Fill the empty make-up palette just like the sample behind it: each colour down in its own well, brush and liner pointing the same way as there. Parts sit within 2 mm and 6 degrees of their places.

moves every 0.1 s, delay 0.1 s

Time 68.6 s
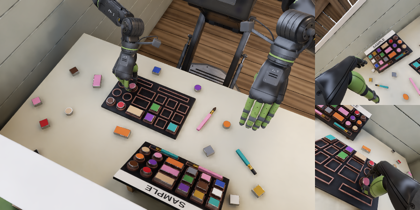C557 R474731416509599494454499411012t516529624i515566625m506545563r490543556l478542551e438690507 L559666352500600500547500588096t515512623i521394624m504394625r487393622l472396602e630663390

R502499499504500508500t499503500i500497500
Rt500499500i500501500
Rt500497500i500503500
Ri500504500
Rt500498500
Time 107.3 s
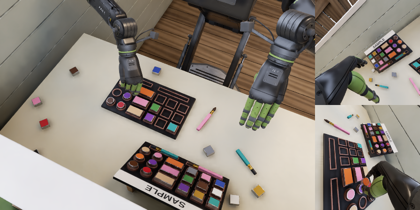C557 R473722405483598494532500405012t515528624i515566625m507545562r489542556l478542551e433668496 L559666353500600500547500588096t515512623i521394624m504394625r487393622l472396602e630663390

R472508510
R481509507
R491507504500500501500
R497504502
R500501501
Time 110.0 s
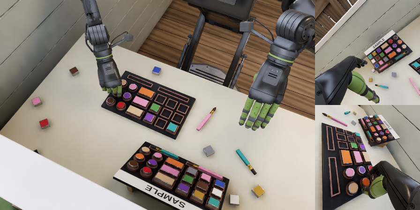C557 R460732410500600500531500405015t514526624i515566625m507545562r489542556l478542551e432670505 L559666353500600500547500588096t515512623i521394624m504394625r487393622l472396602e630663390

hold
Ri500502500m500499502r500499501l500499501
Ri500502500m500499506r501497503l500500503
Rr500499506l500499504
Ri500501500m500500506r500499505l501497504 Lm500501500
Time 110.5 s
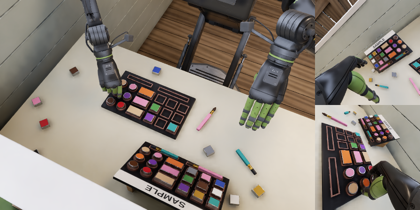C557 R460732410500600500531500405020t514523624i515571625m507544566r490540558l478541553e432670505 L559666353500600500547500588096t515512623i521394624m504394625r487393622l472396602e630663390

Rt501499500m499500506r500500503l501498504 Li498500500m500515500r500508501l500501501
Rr500500502 Li496500500m500547485r500538496l502520507
Rr500500502 Li495500500m501555465r502563471l505552498
Rm500500502r500500502l500500502 Lm502542453r502554450l507562471
Rr500500502 Li498500500m502518464r502527451l505541452
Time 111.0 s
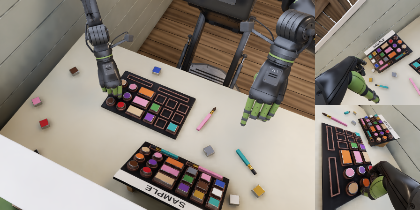C557 R460732410500600500531500405021t515522624i515572625m506544573r490540564l478539558e432670505 L559666353500600500547500588076t515512623i517395624m505447601r488447606l475434607e630663390

Rr500500502 Lr501505473l502514462
Ll500500482
Lr500499497
R500497501 L499502501500501500500t500489501i500511501
R501493501 L496508500500503500500
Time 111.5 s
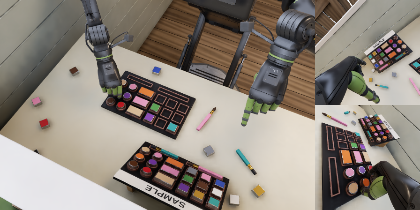C557 R460732410500600500531500405021t515522624i515572625m506543574r490540566l478539559e432670505 L559666353500600500547500588071t515512623i516395624m506457575r490460567l478461560e630663390

R501489501 L493517499500506500500t500486501i500513501
R501485500 L491526499500509500500t500488500i500513500
R499481502t500496500i500503500 L490534499500512500500t500487500i500513500
R496477505500501500500 L488540499500514501500t500487500i500512500
R490472510500504500500t500497500 L487543499500514501500t500489500i500505500
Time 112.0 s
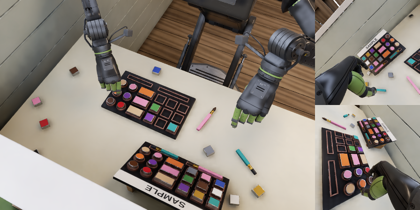C557 R459725410500600500531500405023t515520624i515573625m506543574r490540566l478539559e431668506 L554679352500600500560500580038t515491624i516418625m506457575r490460566l478461560e631669391

R483467515500507500500 L487544498500514500500t500497500i500505500
R480467518500508500500 L487544499500514500500t500498500i500504500
R479471519501508500500 L486544499500514501500t500498500
R482480516501507500500 L487543499499514501500i500503500l501500499
R486489513500506500500 L487544498499514501500t501489498i501510498m500500498r500500498l501499498
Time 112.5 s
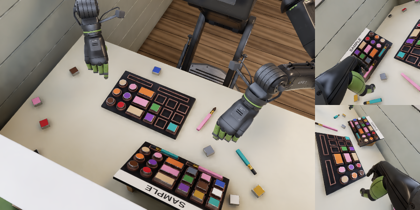C557 R450709419500600500518500402026t515518624i515575625m506544574r490540566l478539559e430662516 L546703351500600501579500561027t515483624i516425625m506457575r490460566l478461560e631680394

R491496509500504500500 L488542498500512500500t500497500i500503500m500500499r501500500l500500499
R495500504500502500500 L490538499500510500500t500501500i499498500
R499502501 L493531499500508501500i499494501m500500501r500500501l500500501
L495523500500506501500
R501499501 L498515500
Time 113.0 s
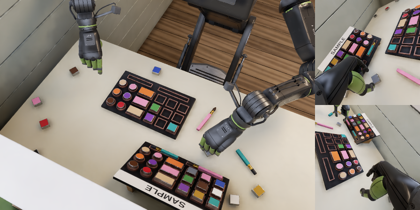C557 R446708421500600500513500401026t515518624i515575625m506544574r490540566l478539559e430661521 L541724349499600501590500544024t515481624i515426625m506457574r490460566l478461559e627689397

L500507501499502500500
L500502501
hold
hold
hold
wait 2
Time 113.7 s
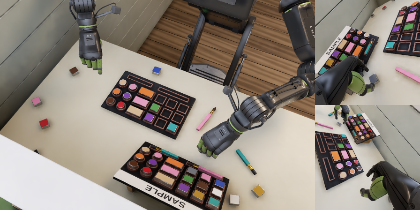C557 R446708421500600500513500401026t515518624i515575625m506544574r490540566l478539559e430660521 L540727349499600500591501542025t515481624i515425625m506457574r490460566l479461560e627690397

L502498501
hold
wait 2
L501507501500497500500e502500501
L502515502500495500500t500495500i500505500
L502515502
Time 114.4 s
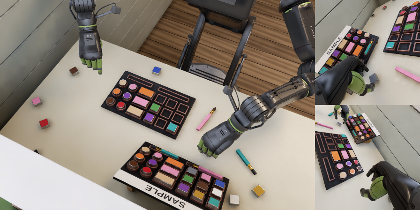C557 R446708421500600500513500401026t515518624i515575625m506544574r490540566l478539559e430660521 L540728350499600500590501543025t515481624i515425625m506457574r490460566l479461560e627690397

L502510501t500495500i500505500
L501505500t500496500i500505500
Lt500496500i500505500
L500500501i500505500
Lt500499500i500502500
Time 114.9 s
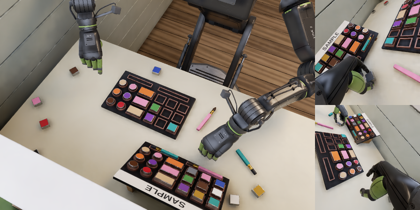C557 R446708421500600500513500401026t515518624i515575625m506544574r490540566l478539559e430660521 L541734350499600500589501546015t515475624i515432626m506457574r490460566l479461560e628692399

Lt500495499i500506498m500500499r500500499l500500499
L501498501t500490498i501510497m500500497r500500497l501500497
L501492501t501489497i502511497
L501484501t501488497i502511497m500500497r500500497l501499497
L497479505500498501500m500500497r500500497l501500497
L492477511501496502500m500500497l500500498
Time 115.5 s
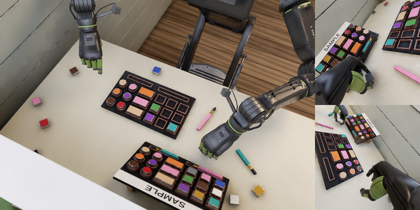C557 R446708421500600500513500401026t515518624i515575625m506544574r490540566l478539559e430660521 L541731350499600500589501546014t515474624i516434625m506457571r490460563l479461557e628691398

L484477522501493502500m500500497r500500497l500500498
L476480531501490503500
L471485536501488504500m500500497r500499497l500499498
L471490538501487504500
L471493539500487504500m500500497r500499498l500499498
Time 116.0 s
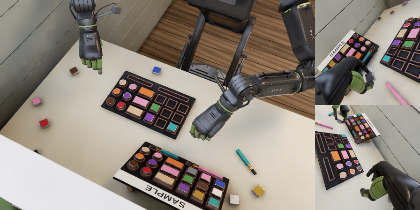C557 R446708421500600500513500401026t515518624i515575625m506544574r490540566l478539559e430660521 L530720363494600501581504559014t515474624i516434625m507457567r490460559l479460553e624692397

L470495539500486504500
L470498538500486504500m500499498r500499498l500499499
L471500539500487504500
L471502539500487504500
L471504538499487504500e461515511
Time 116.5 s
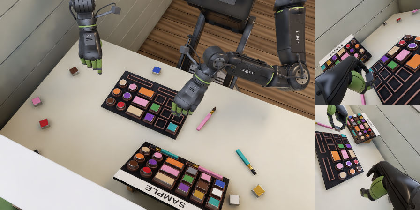C557 R446708421500600500513500401026t515518624i515575625m506544574r490540566l478539559e430660521 L514719383487599499563509577014t515474624i516434625m507456563r490458556l478459551e609700400

L474508535499488504500e464513513
L478509530499490503500
L485510521500493502500
L491511513500496501500
L496508507500498501500
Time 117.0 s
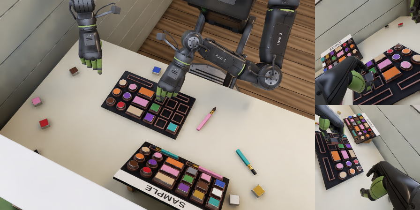C557 R446708422500600500513500401026t515518624i515575625m506544574r490540566l478539559e430660521 L501723400481598495546513588014t515474624i516434625m507456563r490458556l478458551e592707407

L499504503
hold
hold
hold
hold
L503504500500499500500
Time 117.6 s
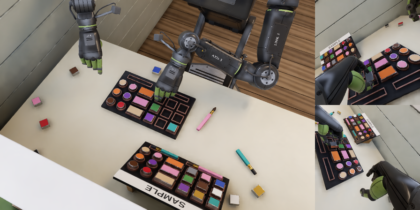C557 R446708421500600500513500401026t515518624i515575625m506544574r490540566l478539559e430661521 L499726402480598495544514589014t515474624i516434625m507456563r490458556l478458551e591709409

L504508500499498500500
L503509500
L502506500
L503503501
L505501502501500500500
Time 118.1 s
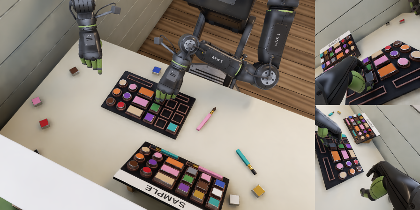C557 R446708422500600500513500401026t515518624i515575625m506544574r490540566l478539559e430661521 L500730402481598494543514589014t515474624i516434625m507456563r490458556l478458551e592710410

L504501502502500495500
L502502500503500490500
L498502499503500486500
L498501499503500485500t501492498i501509498m500499500r500499500
L499500500501500490500t500497500i500503500m500499500
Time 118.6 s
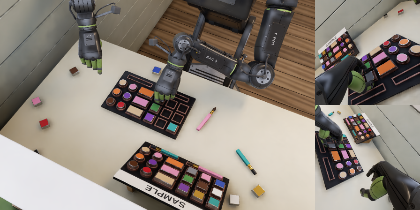C557 R446708422500600500513500401026t515518624i515575625m506544574r490540566l478539559e430661521 L501731402496600498544504590014t516473624i516433625m507456563r490458556l478458551e587708410

L501500500t500501500i500499500m500501500r500501500
L502499501500499499500t500503500i500497500m500501500r500501500
Lt500502500
L500499501
L500499500
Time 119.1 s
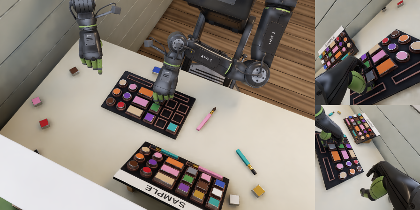C557 R446708421500600500513500401026t515518624i515575625m506544574r490540566l478539559e430661521 L501731402503600499544500590018t516476624i516430625m507456563r490458556l478458551e583707410

hold
hold
L501495500
L501491500
L501486501m500500504r500501502l500501502e497493495
L502483500t499504500i500496500m500500506r500501506l500501503e497490493
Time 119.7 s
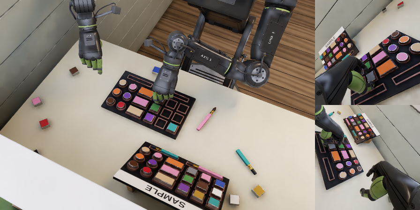C557 R446708421500600500513500401026t515518624i515575625m506544574r490540566l478539559e430661521 L501730402502600498544500590018t516476624i516430625m507456563r490458556l478458551e582706410

L504476497m500500507l501503504e498482486
L506470493500500501500t499504500i500496500m500500506l501501505e501473479
L513464482501498502500i499498500m500500505r500500502e511463471
L520462471502497503500r500500502l500500503e520464472
Re500496500 L525466462502496504500e528475479
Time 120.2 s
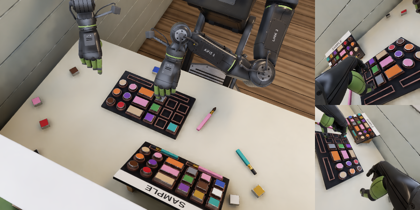C557 R446709422500600500513500401026t515518624i515575625m506544574r490540566l478539559e430661521 L503716398501600499543501590025t516481624i515426625m507456572r491459562l479461557e583694400

L528473458502496505500r499500502l500500502
L530480456502496505500r499500502
L530484454502496505500r500500502
L530488453502495505500
L531492453502495506500
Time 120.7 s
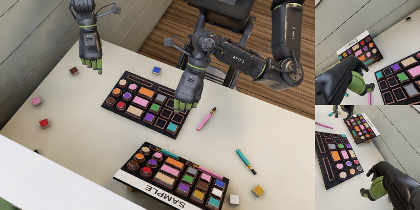C557 R446708421500600500513500401026t515518624i515575625m506544574r490540566l478539559e430660521 L517703375493600502536500593025t515481624i515425625m507456574r490460565l478461560e600686393

L531496453502495506500
L531497452501495506500
L531499453501496506500
L531503453501496506500
L531506453501495506500
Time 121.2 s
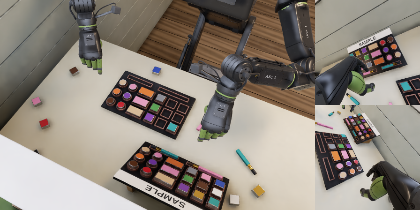C557 R446708421500600500513500401026t515518624i515575625m506544574r490540566l478539559e430660521 L532701349482598505528500596025t515481624i515425625m507456574r490460566l479461560e615685392

L531509454500495506500
L530512455500495506500
L529517456500495505500
L527523458500495505500
L525528461500496505500
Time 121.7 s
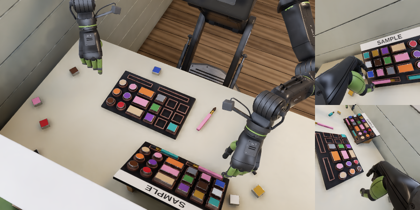C557 R446708421500600500513500401026t515518624i515575625m506544574r490540566l478539559e430660521 L547707324471596505519500598025t515481624i515425625m507456574r490460566l479461560e621685393

L520532469500497504500
L514533478500497503500
L508529488
L504522495
L501513499
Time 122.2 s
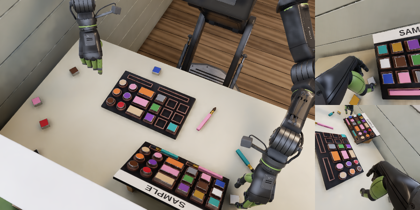C557 R446708421500600500513500401026t515518624i515575625m506544574r490540566l478539559e430660521 L556723308465593505514500599025t515481624i515425625m507456574r490460566l479461560e619688394

L500506501
hold
L500500501
hold
hold
